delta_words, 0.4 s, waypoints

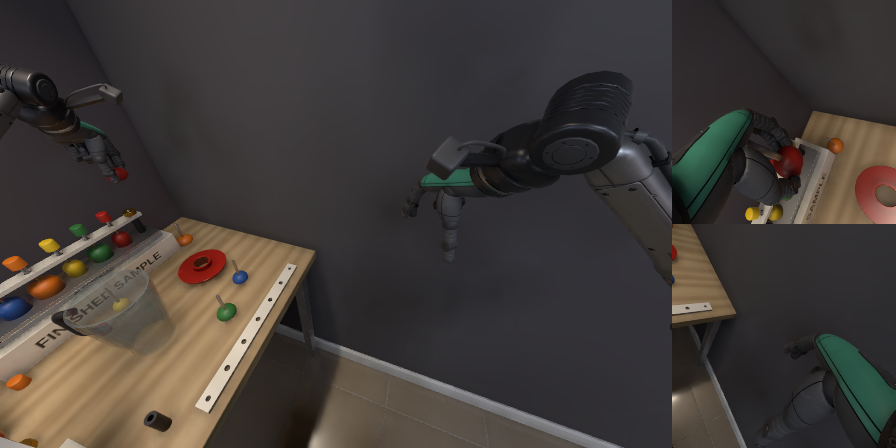R 154 247 287, -1 100 -1, -26 1 97, 96, tips 15 -12 123, 23 106 124, 6 106 125, -10 40 66, -21 39 60. L -526 242 492, 0 100 1, 54 1 -84, 35, tips 14 -21 124, 24 -71 125, 6 -72 125, -10 -43 56, -22 -42 51. Base. Head 0 36. Camera 575, 0 63 78, 100 0 0

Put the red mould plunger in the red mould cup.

R left 1 up 1 near 1 tipaway 0t500500500i500500500m500500500r500500500l500500500 L left 1 near 1 tipaway 0 close 15t500492499i499504499m500504499r500500500l500500500 B430546547 E499499
